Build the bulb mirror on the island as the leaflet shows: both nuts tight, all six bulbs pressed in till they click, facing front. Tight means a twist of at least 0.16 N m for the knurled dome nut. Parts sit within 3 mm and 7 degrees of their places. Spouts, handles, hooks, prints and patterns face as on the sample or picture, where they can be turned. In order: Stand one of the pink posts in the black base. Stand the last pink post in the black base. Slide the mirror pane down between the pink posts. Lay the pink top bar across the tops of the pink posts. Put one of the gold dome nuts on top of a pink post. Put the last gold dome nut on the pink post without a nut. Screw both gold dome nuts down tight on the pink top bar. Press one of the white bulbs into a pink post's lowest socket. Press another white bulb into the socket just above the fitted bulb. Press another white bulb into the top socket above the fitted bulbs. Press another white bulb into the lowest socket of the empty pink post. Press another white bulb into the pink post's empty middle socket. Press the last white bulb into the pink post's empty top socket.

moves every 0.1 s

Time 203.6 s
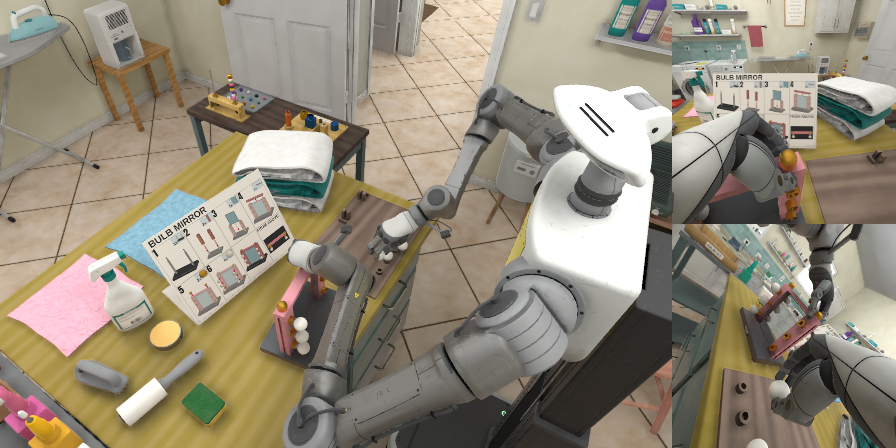C547 R529754459464593506416470454023t515531633i526569635m507570635r489546560e617673530 L482729437521584550592500462024t515470634i525430635m508430635r488453560e490704315

R484505475514489507500t502530489 Lt504457480
R484506475515489507500t501530489 Lt504457480
R484507475515490507500t501530489e460511488 Lt504457480
R485509475515490507500t501530489 Lt504457480i498522492
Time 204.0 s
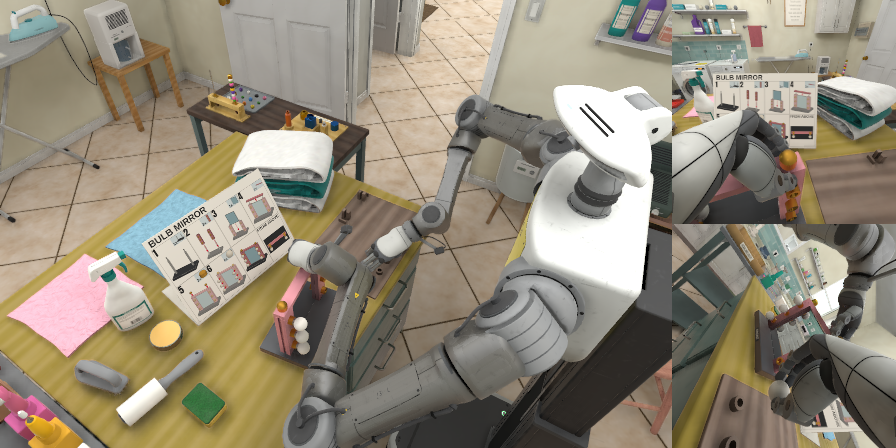C547 R522757450452586519428474436023t515531634i526569635m507570635r489546560e602679525 L482729437521584550592500462024t515470634i525430635m508430635r488453560e490704315

R484509476515489507500t501530489 Lt504457480
R484509476515489507500t501530489 Lt504457480
R485509476514490507500t501530489e465509481 Lt504457480i497521492
R485510476514490506500t501530489 Lt504457480
